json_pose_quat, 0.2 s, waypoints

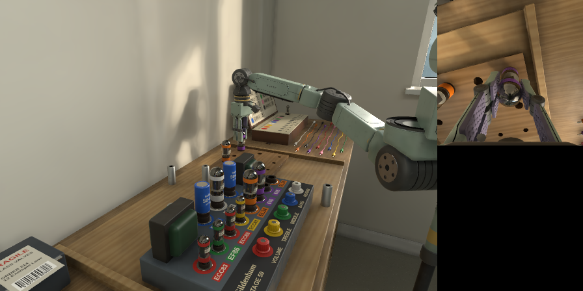R 788 -304 93, 0 0 -100, -25 -97 0, 32. Base. Camera 339 727 432, 45 -83 -32, -88 -47 -1
{"arm": {"position": [0.788, -0.304, 0.093], "rotation": [0.001, -0.992, 0.128, 0.000], "gripper": 0.032}, "base": [0.000, 0.000, 0.000]}

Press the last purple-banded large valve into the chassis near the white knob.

{"arm": {"position": [0.778, -0.289, 0.151], "gripper": 0.000}}
